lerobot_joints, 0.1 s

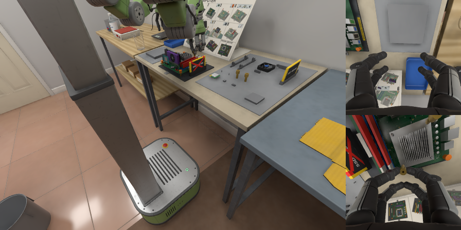R joints -38 18 15 73 130 134 96, 457 95 870, 0 0 -100, 30 95 0, 10, tips 19 -13 146, 18 13 146, -18 7 143, -18 -5 143. L joints 27 0 40 79 105 165 -15, 456 392 943, 0 0 -100, 3 100 0, 72, tips 18 44 147, 18 -44 147, -18 -44 147, -18 44 147. Torso joints 770. Base. Camera -134 -555 1193, 37 65 -66, 80 -58 -13
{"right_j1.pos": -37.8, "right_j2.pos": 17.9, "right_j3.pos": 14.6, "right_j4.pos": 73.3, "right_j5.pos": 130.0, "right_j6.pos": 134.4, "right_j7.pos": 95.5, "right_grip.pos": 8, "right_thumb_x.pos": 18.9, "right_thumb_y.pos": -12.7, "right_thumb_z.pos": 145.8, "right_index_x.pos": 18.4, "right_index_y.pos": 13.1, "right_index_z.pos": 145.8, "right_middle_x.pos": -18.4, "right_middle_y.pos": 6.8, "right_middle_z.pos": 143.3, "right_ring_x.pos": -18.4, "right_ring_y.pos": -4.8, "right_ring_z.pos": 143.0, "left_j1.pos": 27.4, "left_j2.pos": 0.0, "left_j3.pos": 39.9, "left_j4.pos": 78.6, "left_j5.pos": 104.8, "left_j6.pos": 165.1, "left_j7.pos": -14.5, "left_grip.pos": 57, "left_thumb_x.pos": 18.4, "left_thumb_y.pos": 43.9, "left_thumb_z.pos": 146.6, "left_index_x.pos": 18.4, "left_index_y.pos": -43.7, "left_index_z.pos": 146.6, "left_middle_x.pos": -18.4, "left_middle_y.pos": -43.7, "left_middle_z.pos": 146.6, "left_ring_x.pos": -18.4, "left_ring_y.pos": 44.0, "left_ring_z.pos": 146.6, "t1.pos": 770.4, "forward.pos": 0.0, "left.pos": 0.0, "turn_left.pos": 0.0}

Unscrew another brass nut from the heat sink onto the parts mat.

{"right_j1.pos": -38.7, "right_j2.pos": 17.8, "right_j3.pos": 16.9, "right_j4.pos": 70.1, "right_j5.pos": 131.2, "right_j6.pos": 132.5, "right_j7.pos": 67.3, "right_grip.pos": 0, "right_thumb_x.pos": 18.8, "right_thumb_y.pos": -0.6, "right_thumb_z.pos": 140.8, "right_index_x.pos": 18.4, "right_index_y.pos": -4.2, "right_index_z.pos": 138.0, "right_middle_x.pos": -18.4, "right_middle_y.pos": -2.7, "right_middle_z.pos": 138.7, "right_ring_x.pos": -18.4, "right_ring_y.pos": 4.9, "right_ring_z.pos": 138.8, "left_j1.pos": 27.4, "left_j2.pos": 0.0, "left_j3.pos": 39.9, "left_j4.pos": 78.6, "left_j5.pos": 104.8, "left_j6.pos": 165.1, "left_j7.pos": -14.5, "left_grip.pos": 57, "left_thumb_x.pos": 18.4, "left_thumb_y.pos": 44.2, "left_thumb_z.pos": 146.6, "left_index_x.pos": 18.4, "left_index_y.pos": -43.5, "left_index_z.pos": 146.6, "left_middle_x.pos": -18.4, "left_middle_y.pos": -43.5, "left_middle_z.pos": 146.6, "left_ring_x.pos": -18.4, "left_ring_y.pos": 44.2, "left_ring_z.pos": 146.1, "t1.pos": 770.4, "forward.pos": -0.1, "left.pos": -0.1, "turn_left.pos": 0.0}
